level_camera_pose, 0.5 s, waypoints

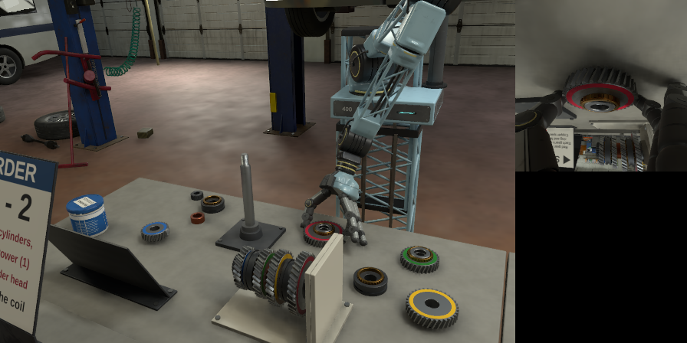R 155 684 1121, -39 82 -43, 74 0 -67, 111, tips 0 -70 177, 30 112 167, 0 64 178, -30 113 166. Base. Camera 1628, -3 40 92, 100 7 0
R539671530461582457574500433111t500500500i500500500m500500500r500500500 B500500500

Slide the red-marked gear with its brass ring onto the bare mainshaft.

R539659530461582457574500433096t500534499i500496503m500448492r500485510
